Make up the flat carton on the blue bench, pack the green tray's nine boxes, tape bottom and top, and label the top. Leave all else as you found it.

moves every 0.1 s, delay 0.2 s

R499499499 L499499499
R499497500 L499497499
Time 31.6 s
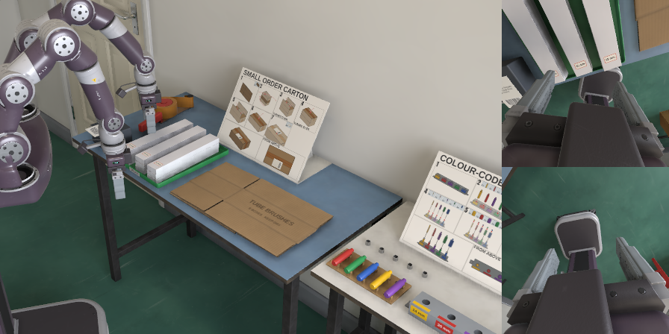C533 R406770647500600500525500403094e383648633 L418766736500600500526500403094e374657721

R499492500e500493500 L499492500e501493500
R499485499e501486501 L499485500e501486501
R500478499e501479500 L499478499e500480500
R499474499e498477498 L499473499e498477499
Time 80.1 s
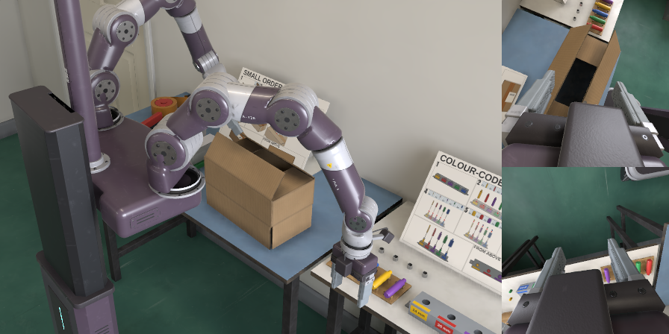C533 R561761523499600501441499581070e523647537 L503730670556574463445500417094e445627670

R501502493
hold
hold
hold
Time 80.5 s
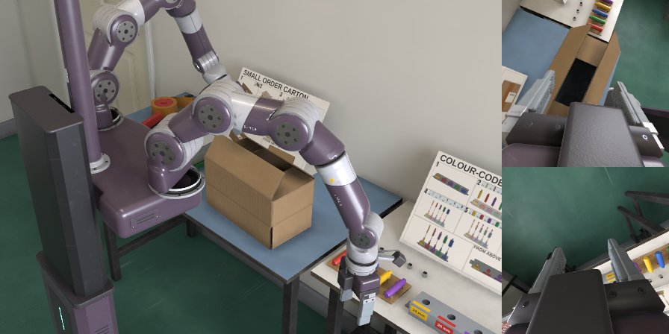C533 R563765516500600500464500593070e524652532 L503730670556574463445500417094e445627670

hold
R499499500 L499499500
R500499501 L498499501
hold
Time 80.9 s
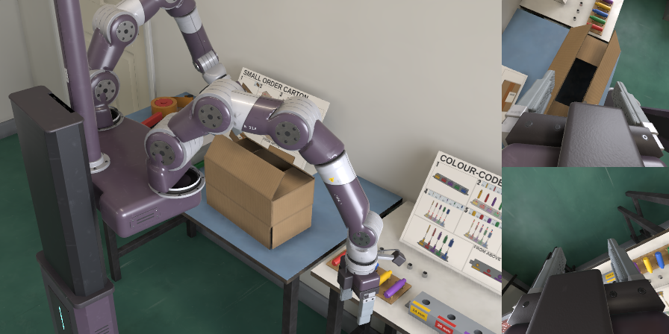C533 R563765516500600500464500593070e524652532 L503730670556574463445500417094e445627670

hold
hold
hold
B500502500
B500507501
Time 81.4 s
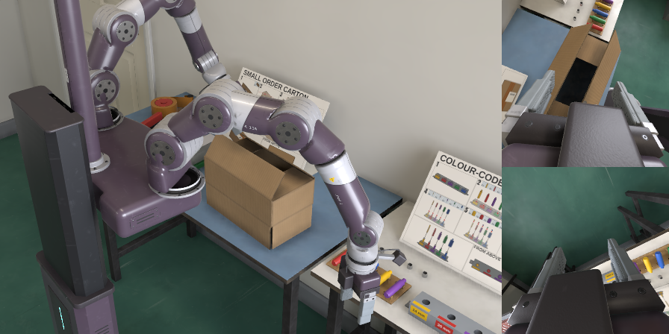C533 R563765516500600500464500593070e524652532 L503730670556574463445500417094e445627670

R498498501 B500512502
B500516503
B500521504
B500526505
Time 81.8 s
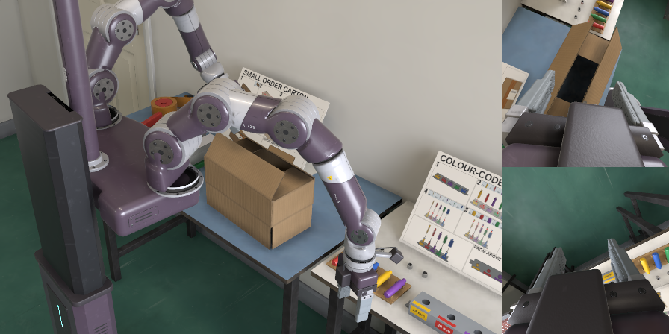C533 R562765520500600500463500593070e522652534 L501730673556575463445500416094e443627672

B500531506
B500535506
B501539507
B501543508
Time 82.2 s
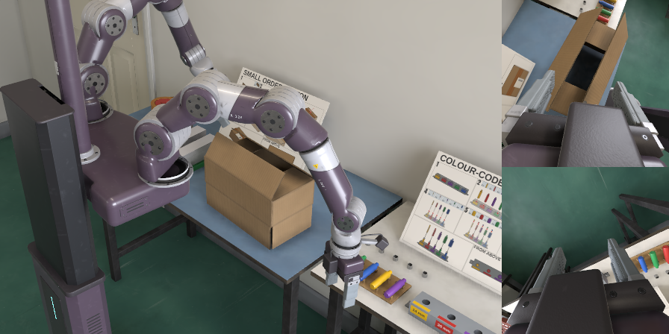C533 R555765531500600500462500592070e517651544 L492730683556574464446500416094e435627681

B500548509
B500551509
B500554510
B500558511
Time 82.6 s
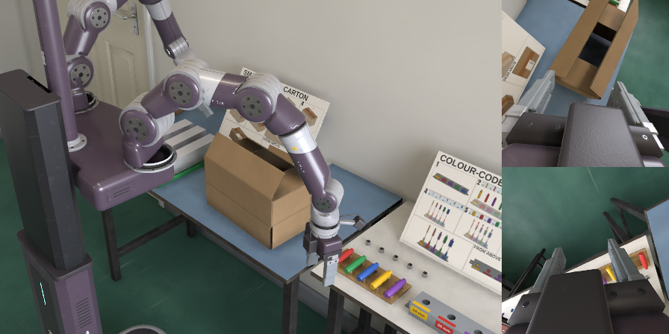C533 R545765550500600500459500591070e506651561 L478730700557575466448500414094e421627696

B500561511
B500563511
B500567512
B500569513
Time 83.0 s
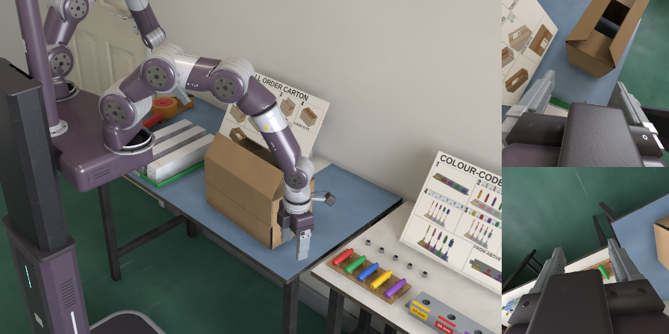C533 R528765577500600500456500590070e487652589 L456730725558574468452500413094e397627720

B500571513
B500572513
B500573514
B500575514
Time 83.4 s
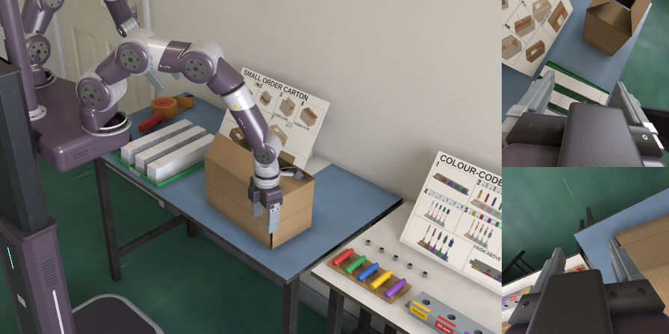C533 R511764601500600500453500588070e473652609 L434730747560574470455500411094e379627737

B500576514
B499575514
B499576514
L499499499 B500576514
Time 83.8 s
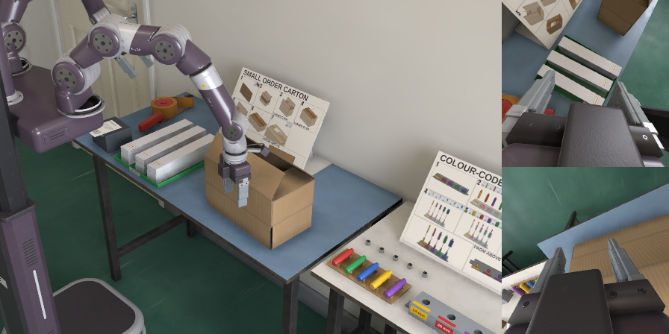C533 R491764630500600500450500586070e452652636 L407730773561574472458500409094e353627760

B500575514
B500575514
B500573513
B500571513
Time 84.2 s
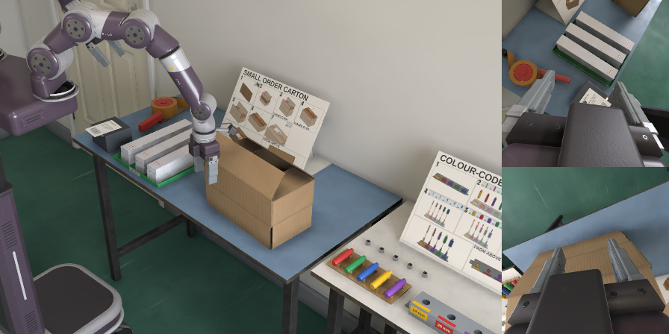C533 R468765659500600500446500584070e429652663 L379730797562574475462500407094e325627783

B500570513
B500569512
B500566512
B500562512
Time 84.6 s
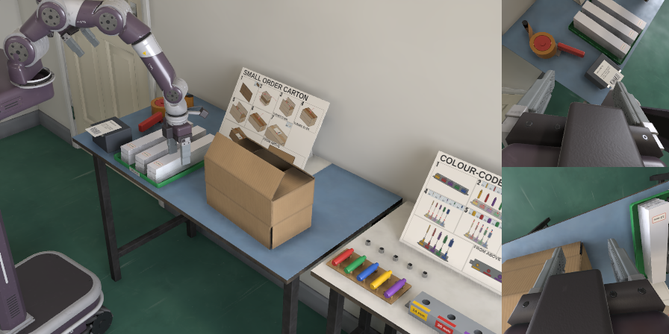C533 R446765684500600500443500582070e407652687 L351730819563574477466500406094e298627803

B500560511
B500557510
B500554510
B500550509
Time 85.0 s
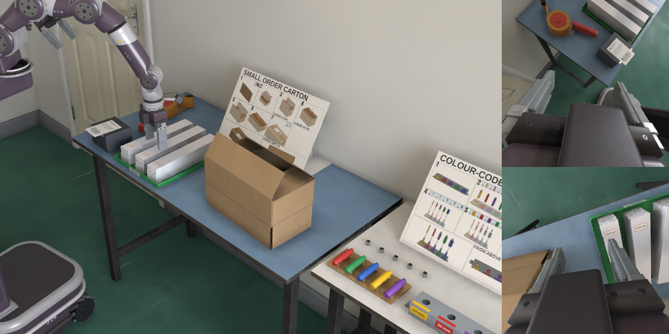C533 R425764706500600500440500580070e386652708 L327730838564574479469500405094e273627820

B500547508
B500543508
B500539507
B501534506
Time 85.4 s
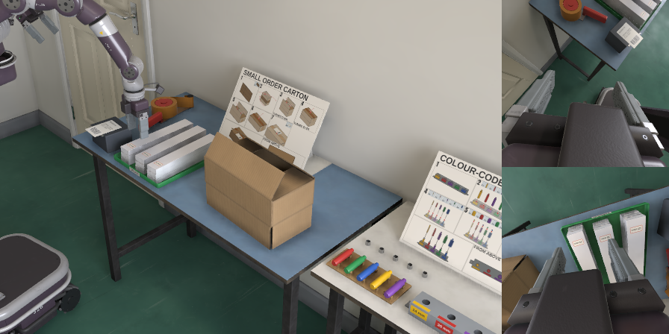C533 R407764725500600500438500578070e365652728 L304730854564574481472500404094e248627836

B501530506
B500525505
B500520504
B500515503
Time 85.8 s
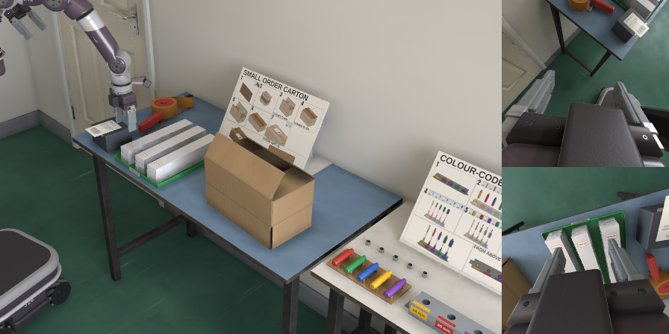C533 R397764735500600500436500577070e355652737 L292730862565574482474500404094e236627843

B500511502
B500506501
B502501504
B507497515
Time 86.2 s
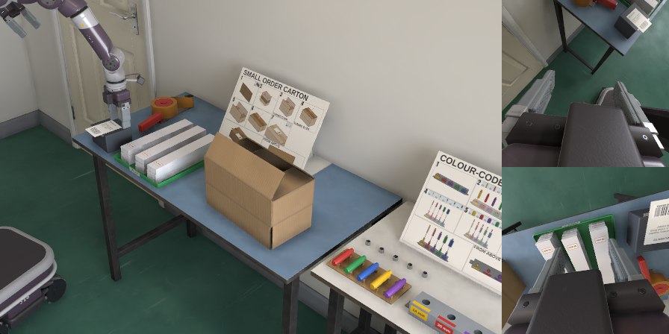C533 R392764739500600500436500577070e351652741 L287730865565574483474500403094e231627846

B515494531
B522492547
B527490559
B530490565
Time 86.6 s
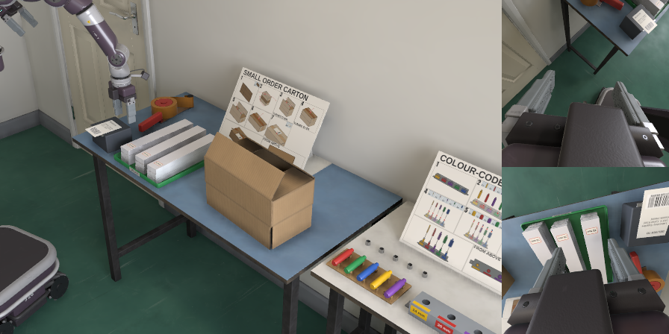C533 R397764751500600501431500572070e354652748 L283729870566574487480501402094e230627848

B531490565
B528490559
B522492548
B515495533
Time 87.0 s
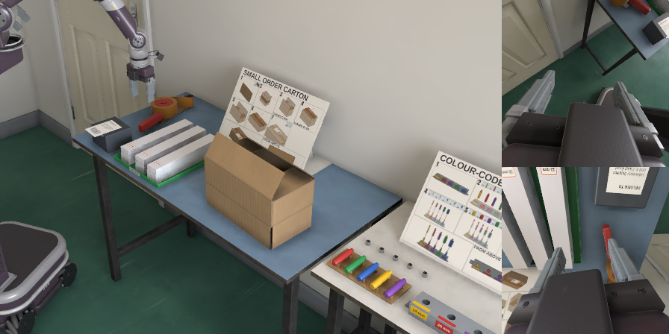C533 R406765792500600500419500558070e364652779 L272730888567574499499500400094e224627854

B507498515
hold
hold
hold
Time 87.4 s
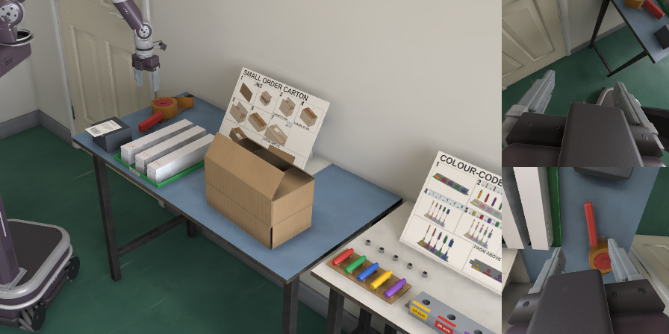C533 R407764808500600500414500551070e367651796 L266730893567574505507500400094e219627857

hold
hold
hold
hold
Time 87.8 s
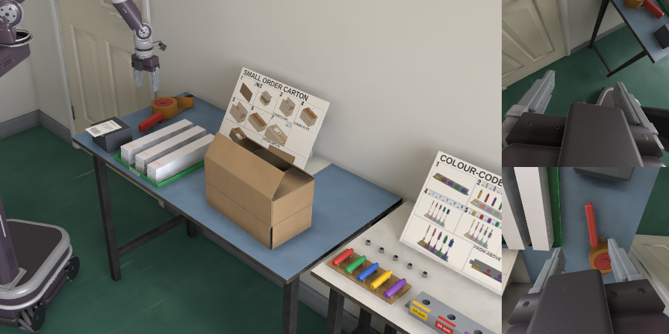C533 R407765808500600500414500551070e367652796 L266730893567574505507500400094e220627857

hold
R502518512 L500499500
R506537526 L501499502500501500500
R507546531500501500500
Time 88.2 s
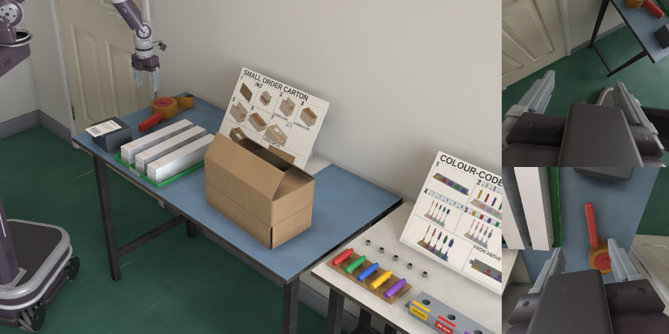C533 R407765809500600500414500552070e367652796 L266730893567574505507500400094e219627857

R507542529
R503525518
L498499498
R499499500
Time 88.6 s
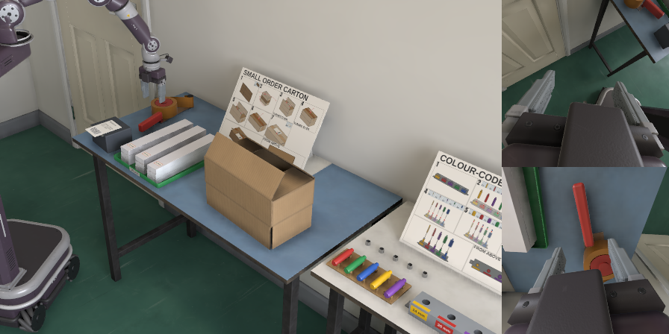C533 R410784821499600499415499552070e370670804 L267730894566575504506500400094e220627857

hold
hold
hold
hold
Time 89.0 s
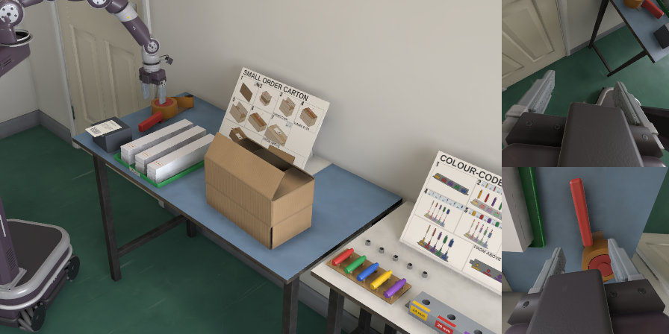C533 R411784822500600500415500552070e370673805 L266730894567574504506500400094e220627857

hold
L498499499
hold
hold
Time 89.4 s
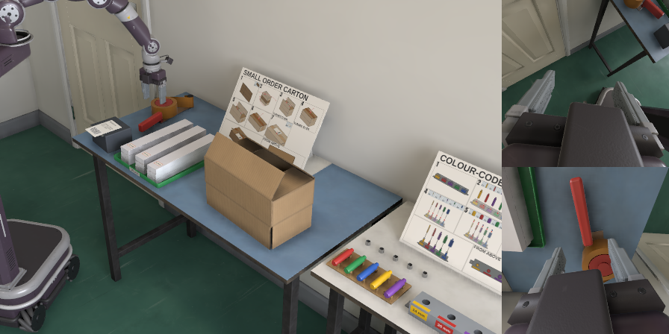C533 R411784822500600500415500552070e370673805 L267730894567574504506500400094e220627857

R499499499
hold
R499507500
R501523503
R501532504500499500500
R501532503
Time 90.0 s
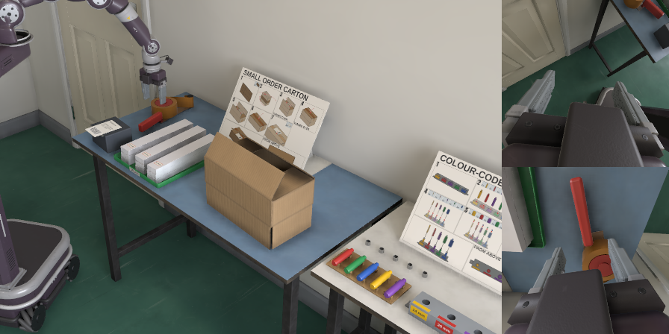C533 R411786822500600500415500552070e370674805 L267730894567574504506500400094e220627857

R501528502
R500525501
R499522500
R499521500
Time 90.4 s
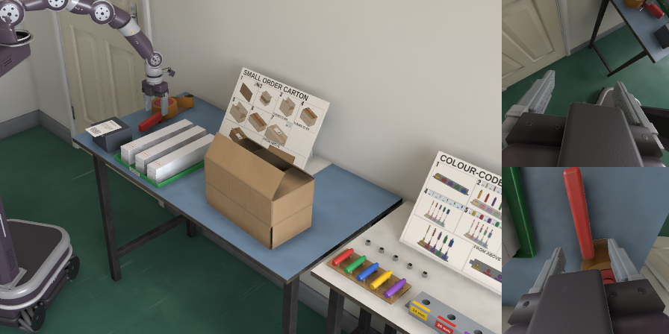C533 R412799823499600500414499552070e370689806 L267730894567575504506500400094e220627857

R499516500
R499508500
R499501499
hold
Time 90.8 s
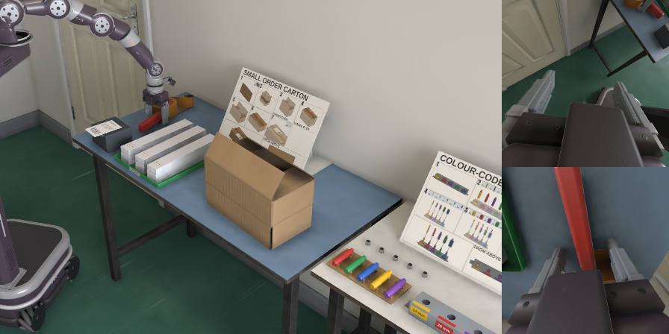C533 R412809823499600500414499552070e369699806 L267730894567574504506500400094e220627857

R500498499500500499500
hold
hold
R499499500500500500460
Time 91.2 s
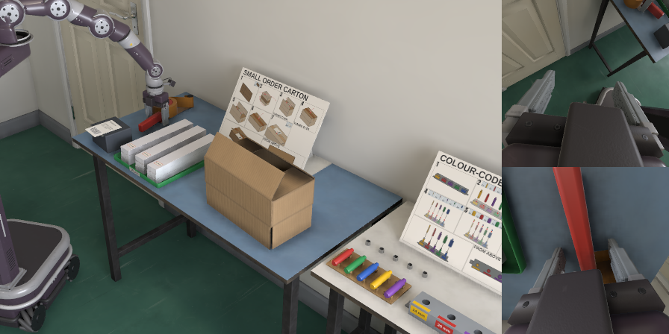C533 R412809823500600500414500552070e369700805 L267730894567574504506500400094e220627857

R498498500500500500460
R498498499500500500460
R499498499500500500466
R499499499
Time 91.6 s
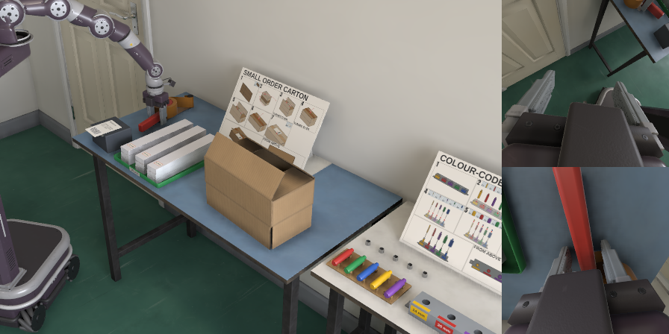C533 R412809823500600500414500552034e369700806 L267730894567575504506500400094e220627857

hold
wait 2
R499484499 L496499499
R499470499 L494499498500499500500
R501461501
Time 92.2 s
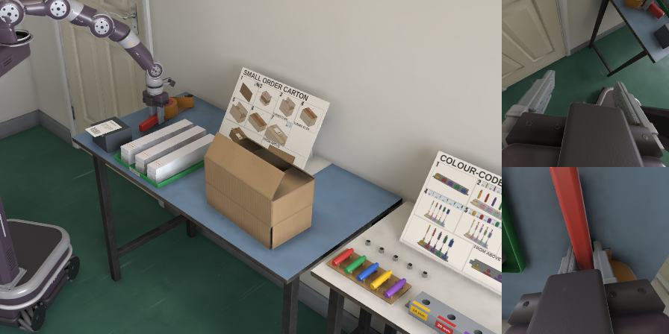C533 R412809823500600500414500551026e369700806 L267730894567574504506500400094e220627857

R499460500501500500500
R500460500
R502462502501499499500 L498499499
R511468510503491492500
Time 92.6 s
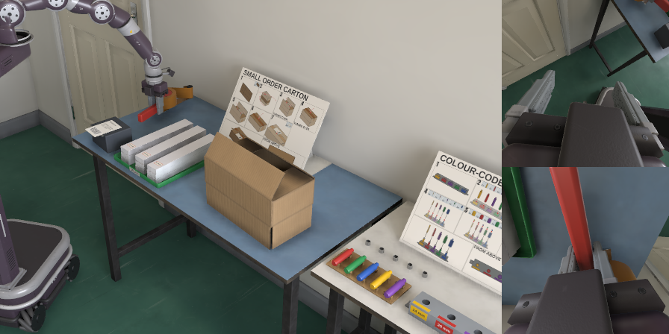C533 R411796823500600499414500551026e370685806 L265730894566575505507500400094e219627857

R520474520506482485500
R524474525507478481500
R523473525506478480500
R523470526505478479500
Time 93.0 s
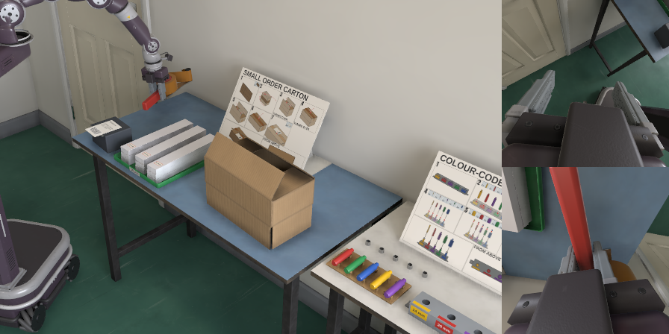C533 R417782829514599505407512535026e368671808 L265730894566575505507500400094e219627857

R522467527504478479500
R520464527503479478500
R517463526502480478500
R516461527500481477500
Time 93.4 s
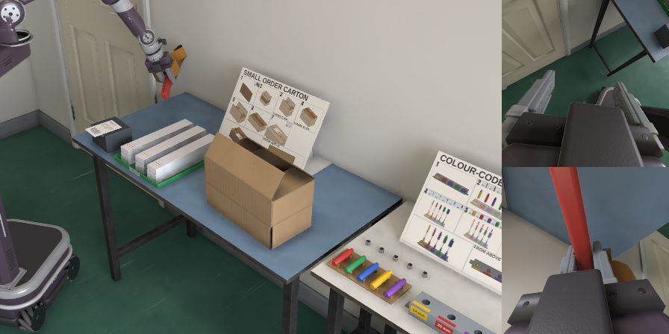C533 R427772839537591518407536508026e366665809 L265730894566575505507500400094e219627857

R514459529500481476500
R512457528499482476500
R510455527498482476500
R507454527497483475500
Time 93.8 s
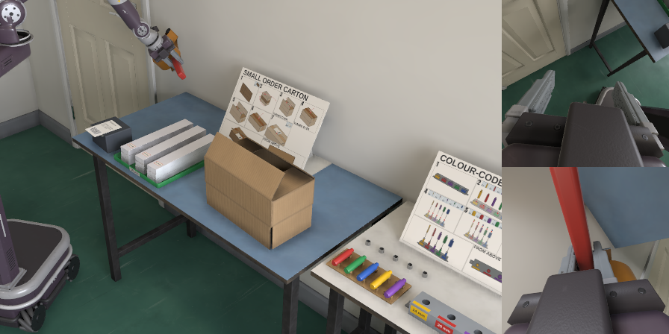C533 R435756850559574531427566483026e362659811 L265730894566575505507500400094e219627857

R504453528497483475500
R499454529498483477500
R493454532499481478500
R486457534498479479500
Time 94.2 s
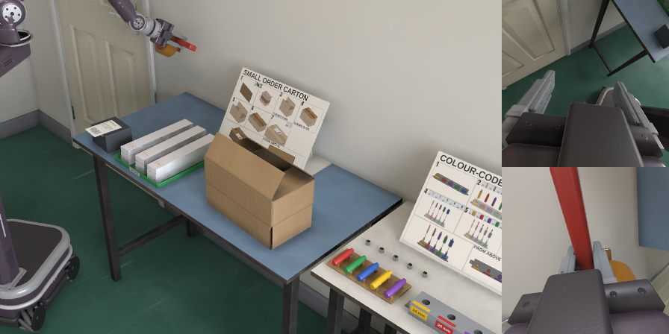C533 R439737861573552544462585463026e358654812 L265730894566575505507500400094e219627857

R481460535498477480500
R476463535497476481500
R471466534496475482500
R468468532496475483500
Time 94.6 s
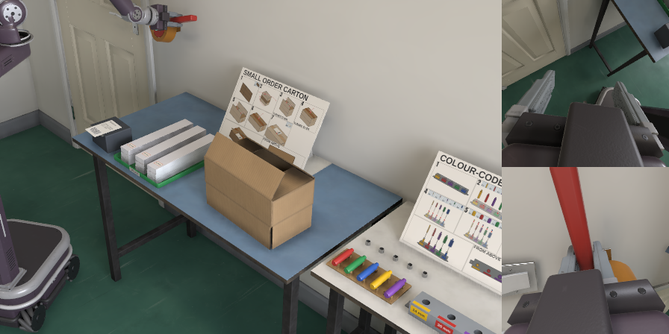C533 R434719876570531564504588453026e354650813 L265730894566575505507500400094e219627857

R466471530496476483500
R464473527496476482500
R462475525497476482500
R460476522497476482500
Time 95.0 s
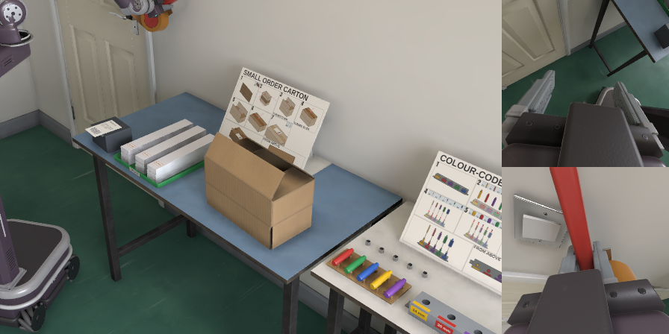C533 R419705892547520586548576457026e352645814 L265730894566575505507500400094e219627857

R460477519498476482500
R459477516499476481500
R459475515501476481500
R460471513505478480500
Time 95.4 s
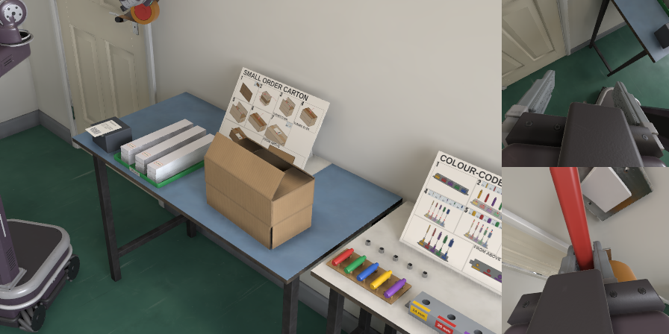C533 R405697901522515596576559473026e350642814 L265730894566575505507500400094e219627857

R463470510507480481500
R476480505505488488500
hold
R499498499501499500500
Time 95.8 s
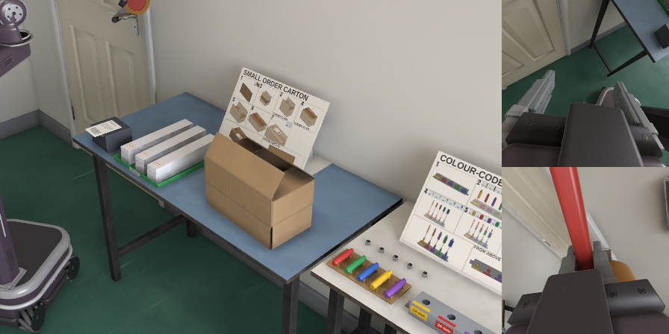C533 R388686907494508599594534503026e348639815 L265730894566575505507500400094e219627857

hold
hold
hold
hold
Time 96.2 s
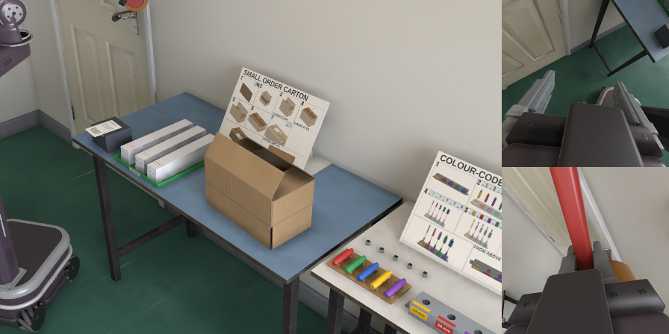C533 R386684908490506599595531508026e348640815 L265730894566575505507500400094e219627857

R497497498
L498499498
hold
L498499499
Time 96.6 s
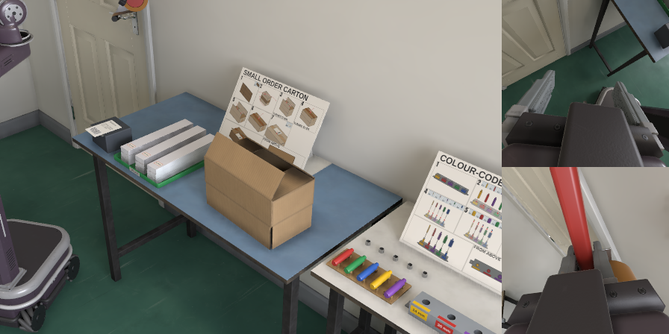C533 R386684908490507599595531507026e348639815 L265730893566575505507500400094e219627857

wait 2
B500499498
R498497499 B498497491
B496494481
B494491471
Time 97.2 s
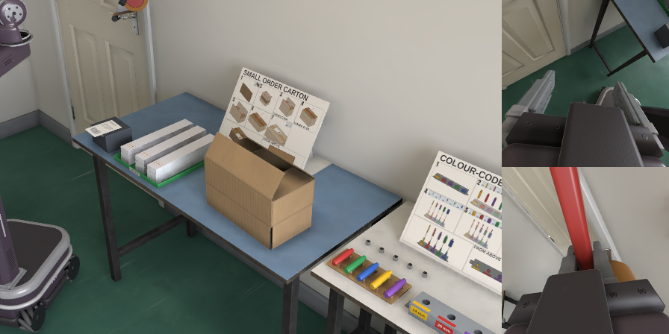C533 R386684908491507599595531507026e348639815 L265730893566575505507500400094e219627857

B491487461
B489484451
B488482444
B486480437
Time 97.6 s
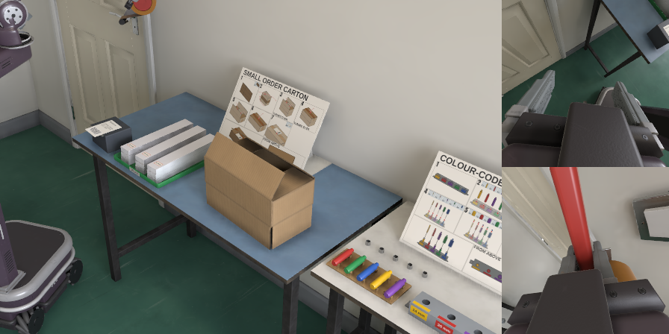C533 R399684893499507600595531499026e354639803 L277730889567574499499500400094e229627856

B484478431
B483476425
B482476422
B481475419
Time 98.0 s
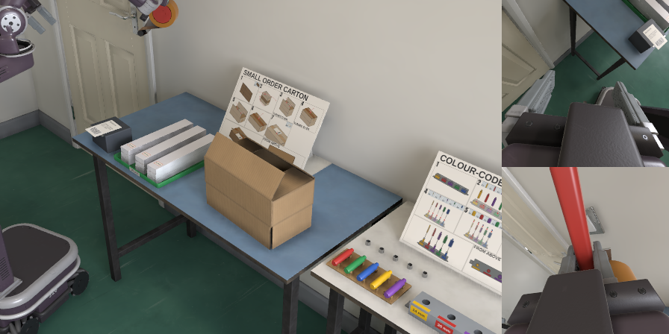C533 R429684849520507598593531479026e366639767 L309730871565575485478500403094e257627848

B481474418
B482474419
B482476422
B482477425
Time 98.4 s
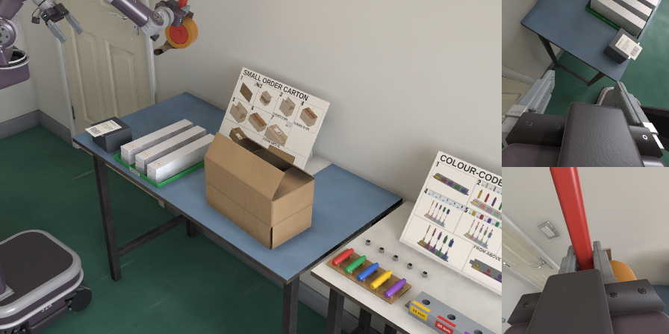C533 R448684800540507591586531460026e369639738 L335730847560575472457500410094e277627837

B483477428
B486479434
B487481440
B488484448
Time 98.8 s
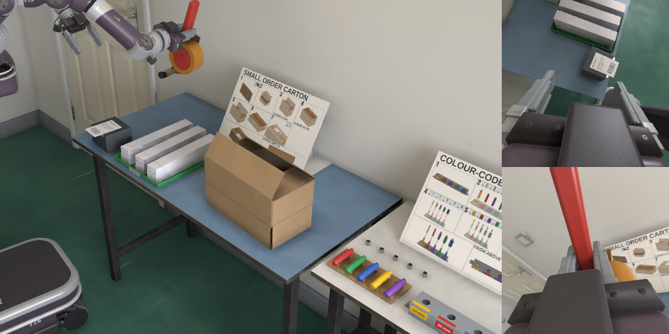C533 R456684745560507580575531442026e365639702 L357730816552575459438500421094e298627820

B490486457
B493489467
B495492475
B497496486
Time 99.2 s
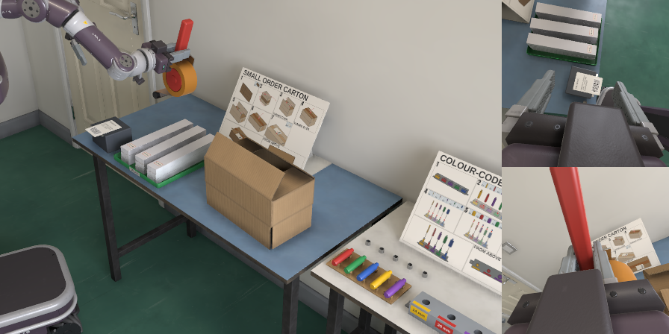C533 R454684705572507570565531430026e358639678 L367730791545575451426500432094e310627805

B500498495
B503495500
B507489501
B512482500
